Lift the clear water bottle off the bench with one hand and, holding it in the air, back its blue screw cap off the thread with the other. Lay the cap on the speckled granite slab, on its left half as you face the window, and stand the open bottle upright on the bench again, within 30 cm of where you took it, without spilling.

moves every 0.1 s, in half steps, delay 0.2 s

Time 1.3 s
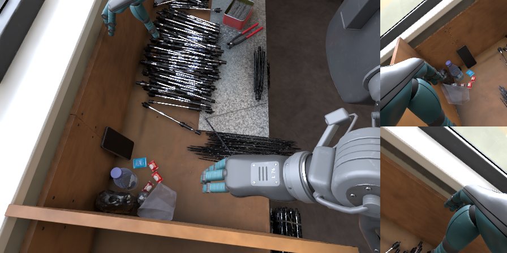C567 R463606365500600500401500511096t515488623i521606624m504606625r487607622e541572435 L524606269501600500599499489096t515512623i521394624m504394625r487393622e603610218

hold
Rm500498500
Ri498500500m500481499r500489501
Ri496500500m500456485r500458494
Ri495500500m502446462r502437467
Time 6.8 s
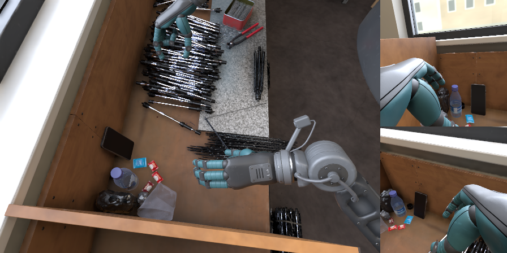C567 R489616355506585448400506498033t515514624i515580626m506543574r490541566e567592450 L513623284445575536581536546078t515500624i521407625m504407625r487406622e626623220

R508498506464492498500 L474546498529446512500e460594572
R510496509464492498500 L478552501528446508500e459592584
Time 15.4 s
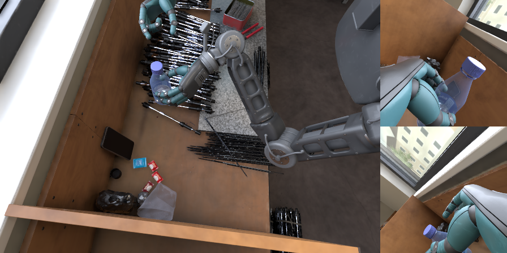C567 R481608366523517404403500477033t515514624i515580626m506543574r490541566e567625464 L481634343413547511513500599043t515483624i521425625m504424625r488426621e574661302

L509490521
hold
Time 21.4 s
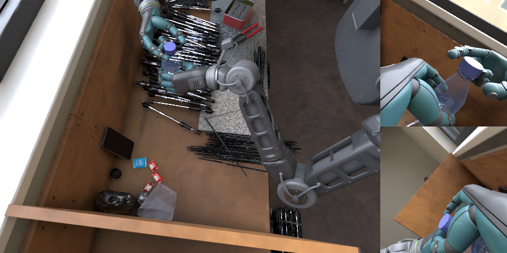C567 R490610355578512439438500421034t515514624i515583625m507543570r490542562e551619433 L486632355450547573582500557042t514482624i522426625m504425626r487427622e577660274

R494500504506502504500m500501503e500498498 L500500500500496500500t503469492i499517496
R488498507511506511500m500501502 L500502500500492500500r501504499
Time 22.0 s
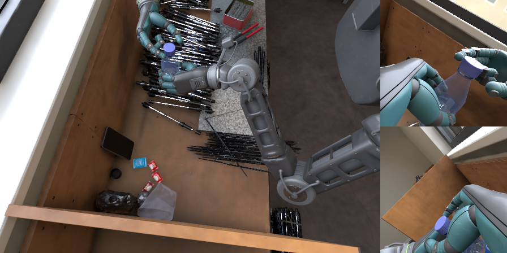C567 R487611357572526435433501426033t515514624i515580626m507544575r490540566e551618435 L486633355445547569578500562042t514483624i521426625m504425626r487427622e578661276

R500486506544544535500e521482581 L500510496500472500500
R508490498548548531500e520466575 L500512496500470500500
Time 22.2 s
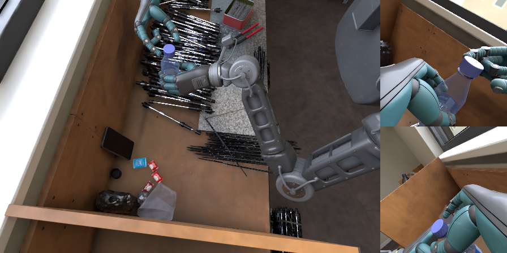C567 R484610359561542432425502434033t515514624i515580626m507544574r490540566e552616440 L486633354439547564572500569042t514483624i521426625m504425626r487427622e578662278

R515490491550552527500e510448559 L500512498500470500500e496504538
R515494485551556521500 L498510496500468500500e488498531
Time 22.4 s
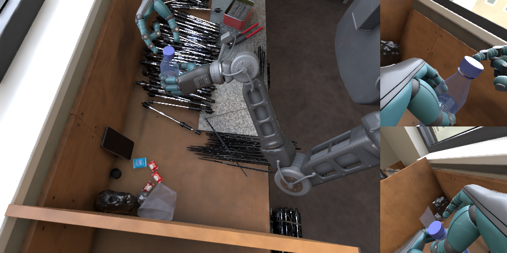C567 R484610359542560432415502448033t515514624i515580626m507544574r490540566e554614449 L486635353433547557565500576042t514483624i521426625m504425626r487427622e579663282

R513498479551558515500 L498510496500468500500e488498533
R509502477552560507500 L498510496500470500500
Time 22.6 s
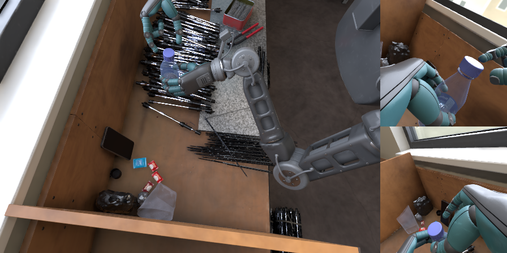C567 R485609358523576439406502466033t515514624i515580626m507544574r490540566e555609456 L486636353427547549556500583042t514483624i521426625m504425626r487428622e579663286

R506508474550564501500 L498512496500470500500
R504512472548568497500 L498512496500470500500t504469492
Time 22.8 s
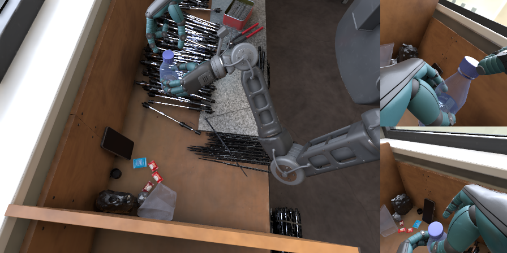C567 R485610356508587451401502488033t515514624i515580626m507544574r490540566e554601456 L485637352421547540545500589042t514483624i521426625m504425626r487427622e577663290

R500516474545570493500 L496510496500470500500
R497518476541568488500 L496510498500470498500
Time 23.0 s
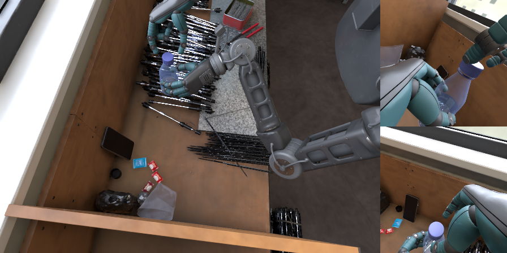C567 R486611354498594466401502512033t515514624i515580626m507544574r490540566e550593450 L485639351417547531535500594042t514483624i521426625m504425626r487428622e577663294

R495522480533562486500e487450375 L498510500500472498500
R497522486525554485500e500448396 L500508500500478500500
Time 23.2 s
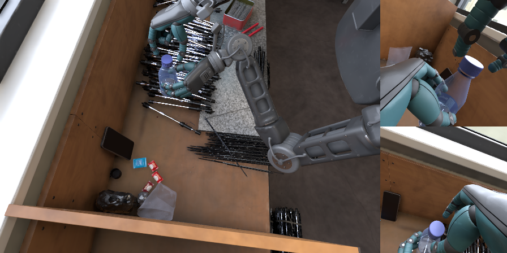C567 R485613352494598481407501537033t515514624i515580626m507544574r490540566e546587438 L484639350414547522525500597042t516483624i521426625m504425626r488428622e576663299

R496518492517546487500e507454414 L498506498500482500500
R498512494510534493500e508468436 L498506498500486500500
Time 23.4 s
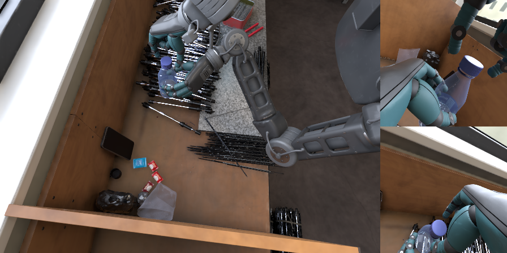C567 R485615351496600493418501557033t515514624i515580626m507544574r490540566e545582425 L484641350413548513515500599042t516483624i521426625m504426626r488428622e576662304

R498506496506522496500 L498502500502492500500
R500504498502514498500 L500502500500496500500
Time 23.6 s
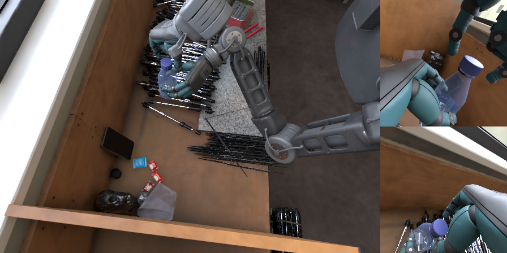C567 R485617350500600498428501569033t515514624i515580626m507544574r490540566e545577416 L484641350412547508509500600042t516483624i521426625m504426626r488428622e575662306

hold
hold
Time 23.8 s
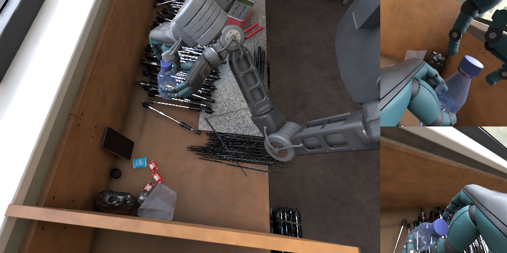C567 R484618350500600500433500574033t515514624i515580626m507544574r490540566e546575411 L484641350412547506506499600042t516483624i521426625m504426626r488428622e575661307

hold
R496502502t500505501i501494500
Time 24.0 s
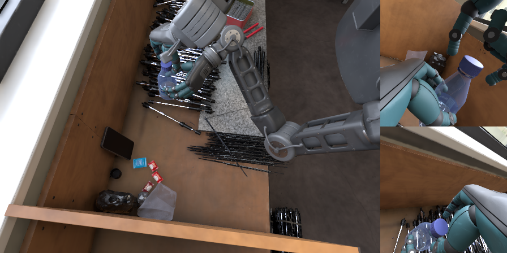C567 R485618350501600500434500575033t515514624i515580626m507544574r490540566e546575410 L484642349412547505506500600042t516483624i521426625m504426626r488428622e575661308

R492504502
Rt500505500i500494499
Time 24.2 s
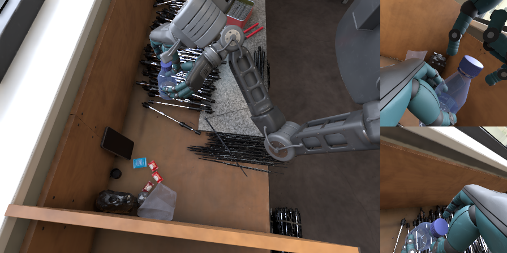C567 R484618350501600500434500575033t515514624i515579626m507544574r490540566e546575410 L484642349412547505506500600042t516483624i521426625m504426626r488428622e575661308

Rt500504500i500493500 Lt501469491
Rt500504500
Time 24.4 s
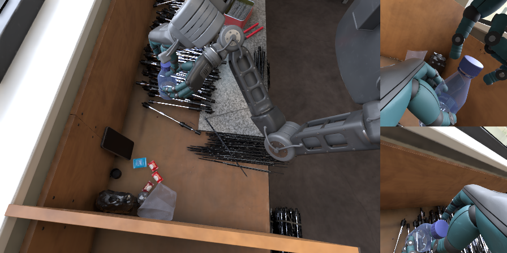C567 R484618350501600500434500575027t515518625i515574626m507544574r490540566e546575410 L484642349412547505506500600042t516483624i521426625m504426626r488428622e575661308

Rt500504500i500495500
Rt500505500i500493500
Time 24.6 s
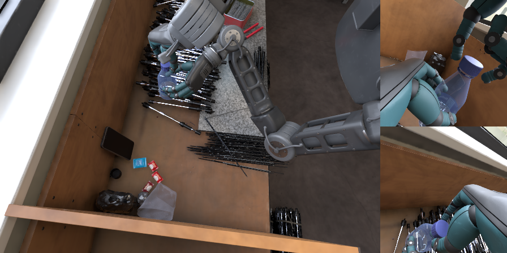C567 R484618350501600500434500575022t515520625i515570626m507544574r490540566e546575410 L484642349412547505506500600042t516483624i521426625m504425626r488428622e575661308

Rt500505500i500494500
Rt499500500
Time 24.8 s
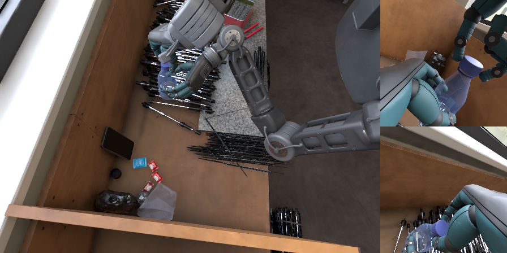C567 R484618350501600500434500575018t516522625i515568626m507544574r490540566e546575410 L484642349412547505506500600042t515483624i521426625m504425626r488428622e575661308

Rt500506499i501494498
Rt501512497i502489496m500500497r500500497
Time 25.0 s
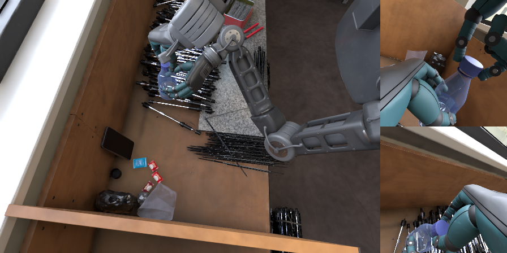C567 R484618350501600500434500575016t515523625i515566626m507544574r490540566e546575410 L484642349412547505506500600042t515483624i521426625m504425626r488428622e575661308

Rt501517496i502486495
R498500500500496500500m500500497r500500497
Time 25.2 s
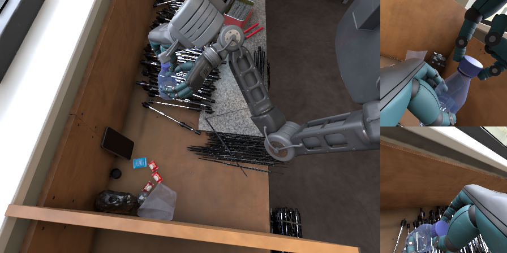C567 R484618350501600500434500575016t515523625i515564626m507544574r490540566e546575410 L484642349412547505506500600042t515482624i521426625m504425626r488428622e575661308

R500500500500482500500i502485496m500500497r500500497 L500500500500506500500
R500498500500462500500m500500497 L500500498500516500500
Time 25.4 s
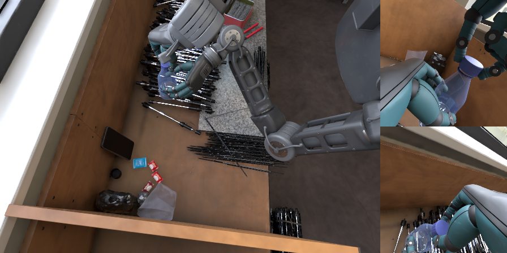C567 R484618350501600500433500575015t515525624i516564625m507544571r490541563e546575410 L484642349412547505506500600042t515482624i521426625m504425626r488428622e575661308

R500500500500436500500m500500497r500500497 L500500496500526500500e509510456
R500500500500416498500 L500500496500532500500
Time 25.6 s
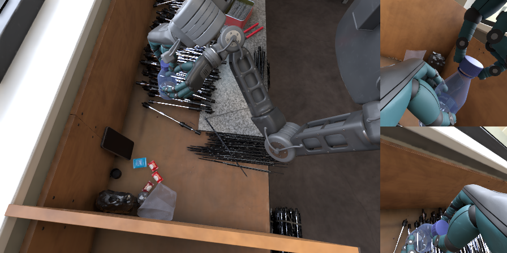C567 R483618350501600500427500568015t515525624i515564626m507544569r490541561e546575411 L484641350412547508509500600042t515482624i521426625m504425626r488428622e575661307

R500498500498406498500m500500497r500501497 L498500496500536500500
R500498500498404500500 L498500494500538500500e504502428
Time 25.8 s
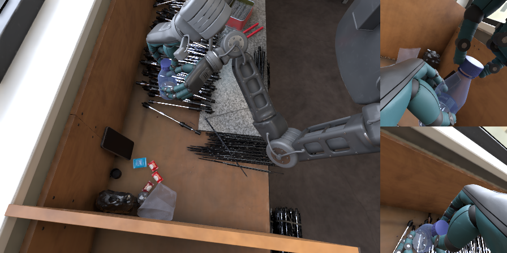C567 R483618350501600501412500547015t516525625i516564626m507544568r490541560e546575418 L484642349414547517519500598042t515483624i521426625m504425626r488428622e576662303

R502500500498404500500m500500497r500501498 L498500494500536500500
R500498498498404500500 L498498492500536500500e506494430
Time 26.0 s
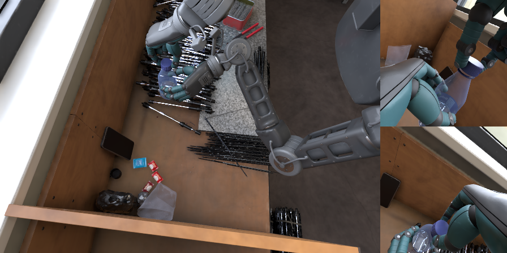C567 R483618350501600501401501514015t516525625i516564626m507544566r490541558e546575427 L484642350417547529533500595042t515483624i521426625m504425626r488428622e578663297

R500498500498404500500 L498500494502538500500e510492432
R500498502498410500500i502485495m500501499r500501499 L498500496502536500500
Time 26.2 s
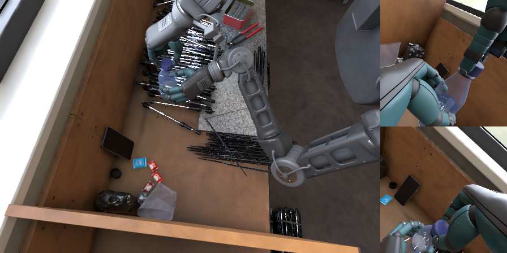C567 R484618350500600502402501479015t516525625i516564626m507544564r490542557e547577435 L484642349421547540545500589042t515483624i522426625m504425626r488428622e578663289

R498498502498428500500 L496500494500528500500
R498498502498452498500 L498498496500518500500
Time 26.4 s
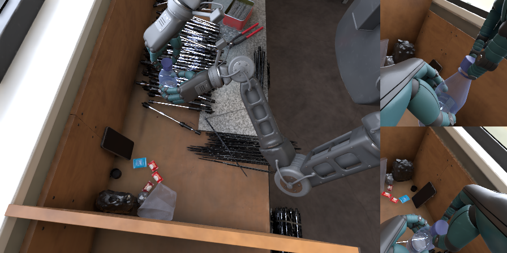C567 R484618350500600502415501447015t516525625i516565626m507544564r490542557e548580440 L484642350428547550557500582042t515483624i522426625m504425626r488428622e579663282

R498498502498476498500 L498500498500508500500
hold
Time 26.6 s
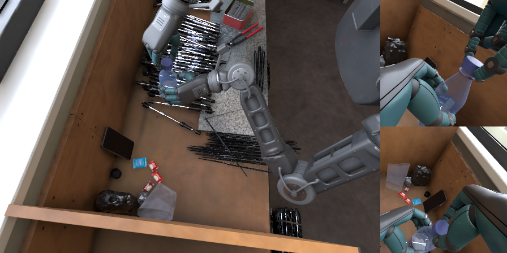C567 R484618350500600502430501428015t516525624i515565626m507545563r490543556e548583442 L484641349432547557564500577042t515483624i522426625m504425626r488428622e579662276

hold
hold
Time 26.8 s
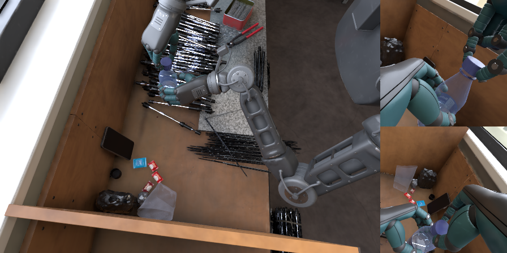C567 R483618350500600501435501424015t516525624i515565626m507545563r490543556e548584442 L484641349434547558566500575042t515483624i522426625m504425626r488428622e580661275

Rt500511498i502488497
Rt500504499i501496499
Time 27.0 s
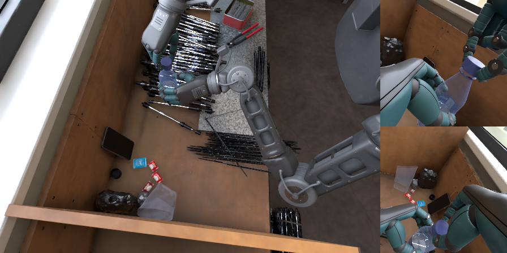C567 R483618350500600501435501424015t516525624i515565626m507545563r490543556e548585442 L484642349434547558566500575042t514483624i522426625m504425626r488428622e580661275

Rt500499500i500501500
Rt500497500i500503500
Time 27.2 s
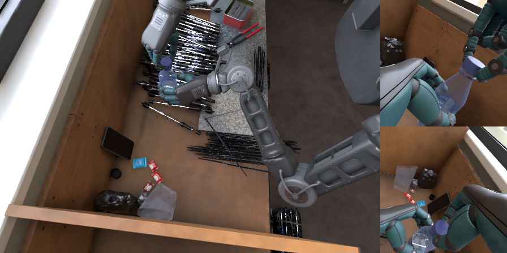C567 R483618350500600501435501424015t516525625i515565626m507545563r490543556e548585442 L484642349433547558566500575042t514483624i522426625m504425626r488428622e580661275

Rt500495500i500504500 Lt503469492m501510497r500502500
Rt499491500i500510499m500499505r500498504
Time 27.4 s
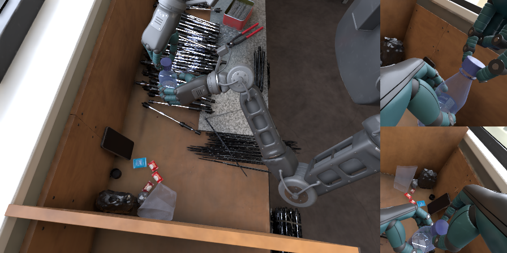C567 R483618350500600501435501424017t516524625i515567626m507545563r490543556e548585442 L484642349434547558566500575042t515483624i521426625m504425626r488428622e580661275

Rt499495500i500508499m500500506r500497506
Ri500504500m499500506r500498506
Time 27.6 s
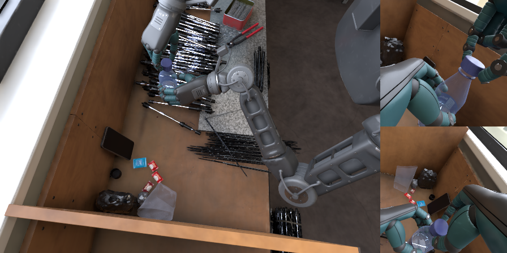C567 R483618350500600501435501424021t516521625i515570626m507545563r490543556e548585442 L484642349434547558566500575042t515483624i521426625m505425626r487427622e580661275

R500500500500502500500m499500505r500500506
R500500500500516500500m500499505 L500500500500494500500
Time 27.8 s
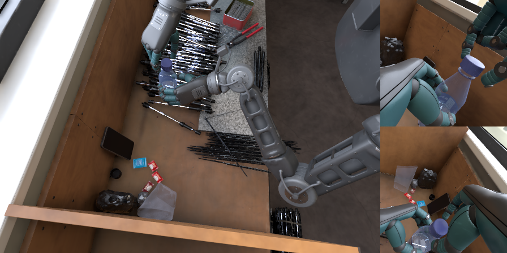C567 R483618350500600501435501424028t516517625i515576625m507545568r490540561e548585442 L484642349434547558566500575042t515483624i521426625m505425626r487427622e580661275

R500502500500538500500 L502500502500486500500
R500502500500564500500r500500501 L502500504500476500500
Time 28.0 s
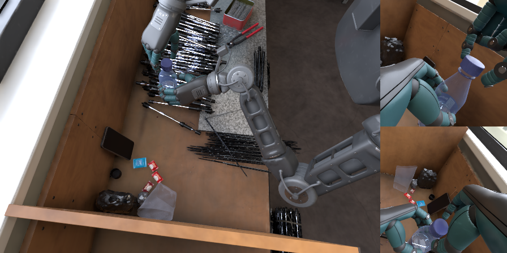C567 R483618350500600501434501425028t515517625i515576626m506544571r490540564e548584442 L484642349433547558565500576042t515483624i521426625m505425626r487427622e580661274

R502502500500584498500t500501500 L502500504500466500500e489506555
R500498498502592500500 L502498504500462500500
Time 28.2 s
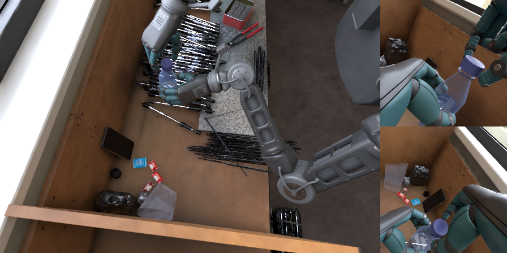C567 R483618350501600501421501438028t515517625i515576626m506544574r490541565e548583443 L484642349430547553560500580042t515483624i521426625m505425626r487427622e580662277

R498498498502594500500 L500498504500464500500
R498500500500596500500e490480427 L500500504500464500500
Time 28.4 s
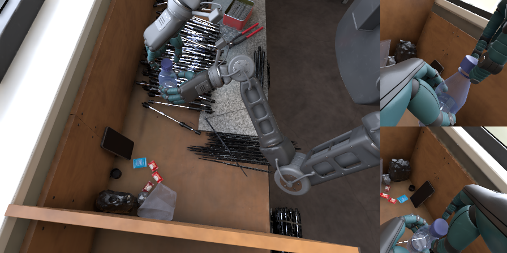C567 R484618350501600500406501467027t515518625i515576626m507544574r490540566e548579441 L484642349423547543549500587042t515483624i521426625m505425626r487427622e579663283

R500500500500596500500 L502500506500464500500
R500500500502596500500 L502498506500462500500
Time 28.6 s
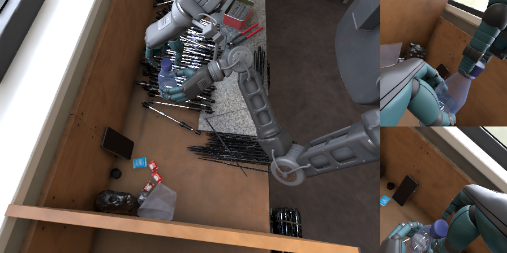C567 R483618350501600500400501501027t515518625i515576626m507544574r490540566e547575435 L484642349418547533537500593042t515483624i521426625m505425626r487427622e578663289

R500500498502592500500 L500500504500464500500
R502500498502572498500 L500498504500472500500t504469492m500510497r500503500
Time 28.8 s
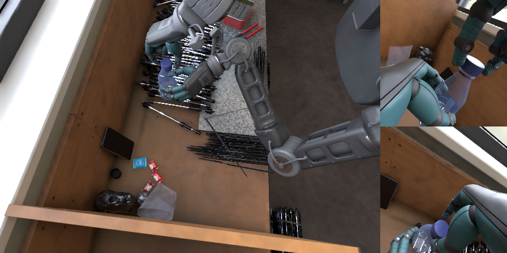C567 R483618350501600499406501535027t515518625i515576626m507544574r490540566e546574427 L484642349415547521524500597042t515483624i522426625m505425626r487427622e576663296

R502500498502548498500 L500500502500482500500e486490525
R500502500502524500500
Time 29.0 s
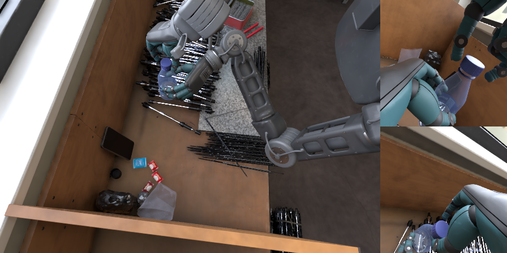C567 R483618350501600499422501563027t515518625i515576626m507544574r490540566e546574417 L484642349412547510512500599042t515483624i522426625m505425626r487427622e575662303

R500502500500508500500 L500500500500498500500
Lr501504499
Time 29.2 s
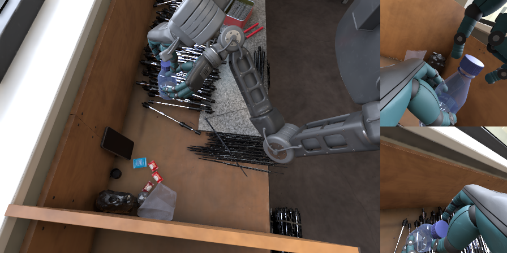C567 R483618350501600499432501574027t515518625i515576626m507544574r490540566e546574411 L484642349412547506506500600042t516483624i521426625m505426626r487428622e574661306

R500500500500500500500
Rt500505500i500494500
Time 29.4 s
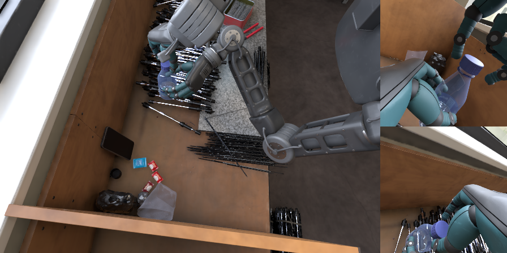C567 R483618350501600499434501575027t515518625i515576626m507544574r490540566e546574410 L484642349412547505506500600042t516483624i521426625m505426626r487428622e573660306

hold
Rt500505500i500494500 Lt501469492m500509497r500502500
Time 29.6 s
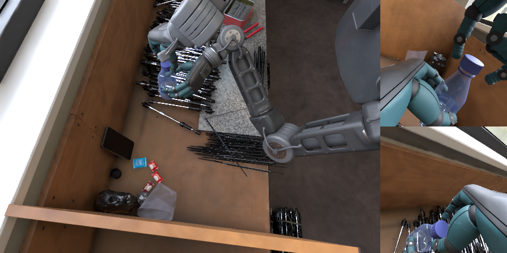C567 R483618350501600499434501575027t515518625i515575626m507544574r490540566e546574410 L484642349412547505506500600042t517483624i521426625m505426626r488429622e573660306

Rt500505500i500493500
Ri500494500
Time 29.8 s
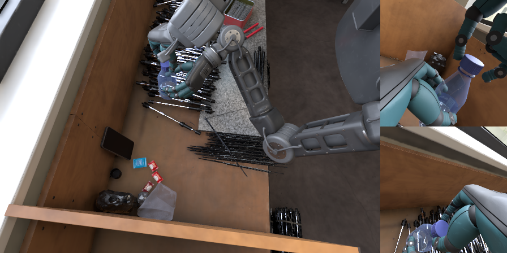C567 R483618350501600499434501575020t516522625i515571626m507544574r490540566e546574410 L484642349412547505506500600042t517483624i521426625m505426626r488429622e573660306

Rt499500500i500493500
Rt500504499i500495499
